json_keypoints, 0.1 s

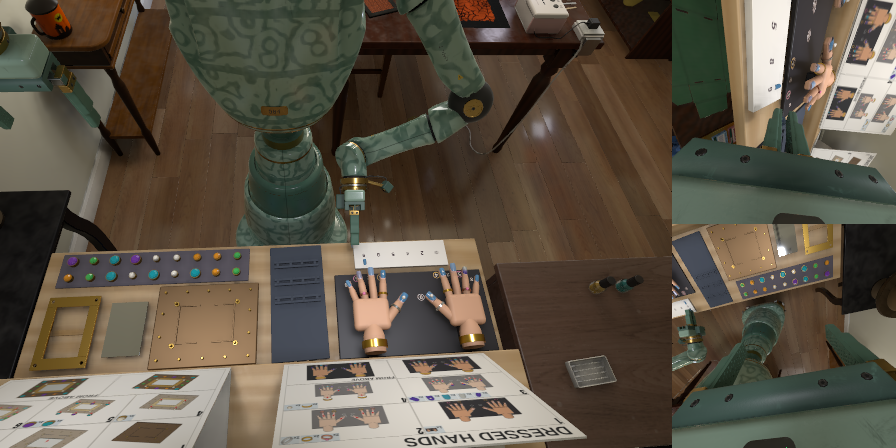R 370 -295 1253, -6 1 -100, 1 -100 -1, 110. L 373 183 831, 87 -1 -49, 49 -10 87, 8. Base. Camera 778 71 1682, -47 7 -88, 5 100 5
{"right": {"points": [376.7, -296.8, 1373.2, 368.8, -230.4, 1254.2, 370.3, -360.4, 1252.6]}, "left": {"points": [268.2, 185.0, 889.9, 379.5, 182.0, 843.2, 366.0, 184.9, 819.0]}, "base": [0.0, 0.0, 0.000]}

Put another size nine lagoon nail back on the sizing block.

{"right": {"points": [376.7, -296.8, 1373.0, 368.8, -230.4, 1254.0, 370.3, -360.4, 1252.4]}, "left": {"points": [271.1, 190.5, 896.6, 379.2, 192.1, 842.6, 364.5, 185.1, 820.2]}}
